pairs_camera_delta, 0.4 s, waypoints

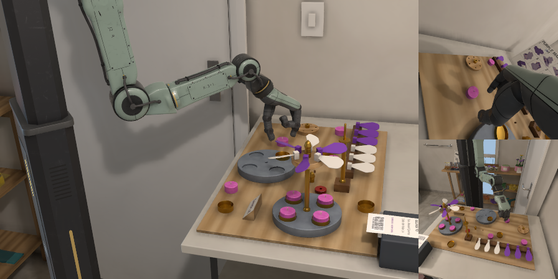R 228 -19 1681, 6 93 37, 95 -16 26, 33, tips 19 20 148, 19 92 150, 8 52 89, -13 48 79. Base. Camera 1622, -6 -90 -42

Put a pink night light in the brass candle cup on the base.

position x=+6 y=-14 z=+37 rotation rx=+2.6 ry=-4.3 rz=-1.0 grip=+1 thumb thumb_x=+0 thumb_y=+0 thumb_z=+0 middle middle_x=+0 middle_y=+0 middle_z=+0 ring ring_x=+0 ring_y=+0 ring_z=+1 | base forward=+0 left=+0 turn_left=+0.0
